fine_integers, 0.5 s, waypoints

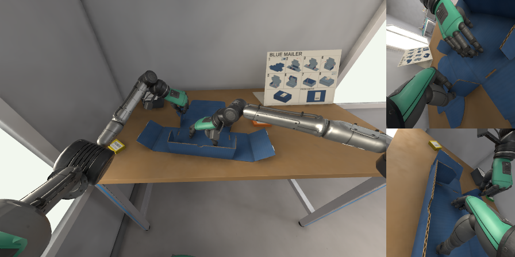R 544 57 14, 9 0 -100, 38 93 3, 96, tips 15 -15 121, 21 105 124, 4 107 125, -13 107 122, -28 104 102. L 679 178 66, 42 1 -91, -5 100 -1, 0, tips 15 -41 124, 18 -53 125, 6 -44 67, -9 -40 59, -21 -39 54. Base. Camera 152 16 419, 75 15 -65, 18 -98 -3
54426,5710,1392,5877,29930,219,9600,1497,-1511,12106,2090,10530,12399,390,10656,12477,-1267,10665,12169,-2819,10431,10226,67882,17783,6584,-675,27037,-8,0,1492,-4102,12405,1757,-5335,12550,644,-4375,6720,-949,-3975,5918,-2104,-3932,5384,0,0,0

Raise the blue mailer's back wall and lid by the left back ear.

54315,5428,-850,5900,30046,352,9129,1896,-611,12406,2094,10530,12399,493,9848,12704,-1256,10576,12163,-2851,10427,10250,65749,17765,7599,-693,26585,-69,0,1764,-5604,11902,1900,-3753,11865,645,-4480,6271,-1048,-4147,5685,-2116,-4070,5174,2,5,1
